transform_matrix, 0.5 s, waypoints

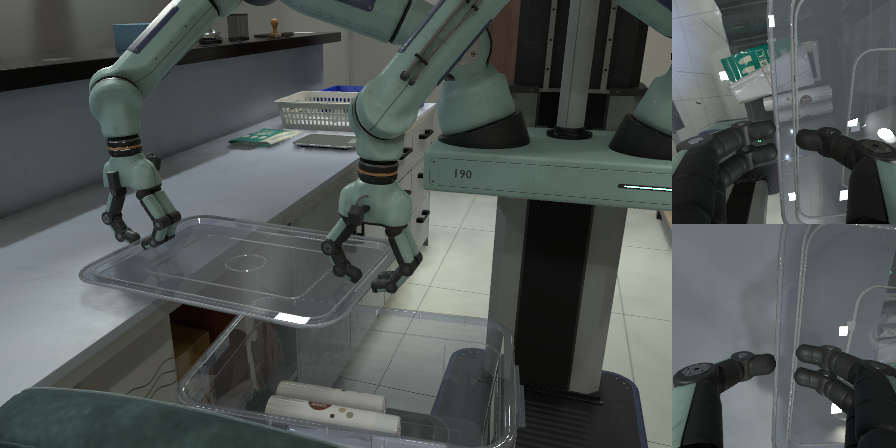R 415 -742 773, 1 6 -100, 5 100 6, 22, tips 0 -21 158, 15 23 160, -15 23 160. L 440 -280 773, 0 -7 -100, -3 -100 7, 21, tips 0 25 159, 15 -18 160, -15 -19 160. Camera 1262 -17 1188, -88 -34 -34, -36 93 -2
right matrix: -0.999 0.053 0.006 0.415 0.053 0.996 0.065 -0.742 -0.003 0.065 -0.998 0.773; gripper: 0.022; thumb: 0.000 -0.021 0.158; index: 0.015 0.023 0.160; middle: -0.015 0.023 0.160
left matrix: 0.999 -0.034 0.001 0.440 -0.034 -0.997 -0.068 -0.280 0.003 0.068 -0.998 0.773; gripper: 0.021; thumb: 0.000 0.025 0.159; index: 0.015 -0.018 0.160; middle: -0.015 -0.019 0.160

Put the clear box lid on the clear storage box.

right matrix: -0.997 -0.073 -0.015 0.512 -0.074 0.995 0.068 -0.577 0.010 0.069 -0.998 0.777; gripper: 0.007; thumb: 0.000 -0.017 0.156; index: 0.015 0.017 0.158; middle: -0.015 0.018 0.158
left matrix: 0.995 0.097 0.002 0.477 0.097 -0.993 -0.067 -0.117 -0.005 0.067 -0.998 0.775; gripper: 0.007; thumb: 0.000 0.019 0.156; index: 0.015 -0.013 0.158; middle: -0.015 -0.013 0.158
